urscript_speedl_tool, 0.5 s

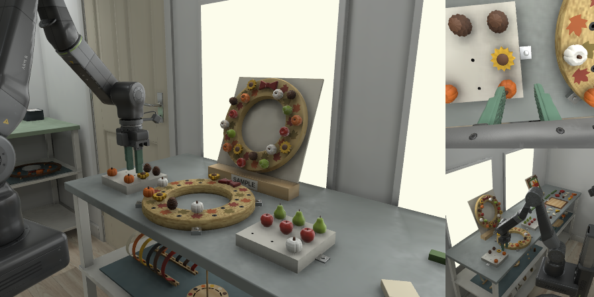R -274 304 1018, 1 100 0, 73 -1 -69, 40. Base. Camera 384, 0 23 97, 100 0 0

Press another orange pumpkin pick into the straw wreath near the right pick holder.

speedl(in_tool([-0.017, -0.038, 0.007, 0.00, 0.00, 0.00]), a=5)
rq_move(162)
set_base([0.000, 0.000, 0.000])
